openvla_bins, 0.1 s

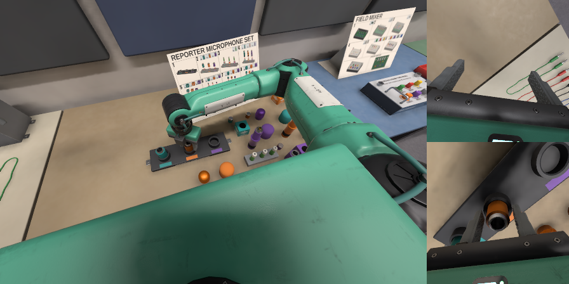R -101 14 584, 1 50 86, 95 26 -16, 49. L -555 -13 318, 0 51 86, -58 70 -42, 110. Base. Camera 567, 0 -50 -86

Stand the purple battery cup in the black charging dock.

128 126 124 128 128 128 114 128 128 128 128 128 128 255 128 128 128
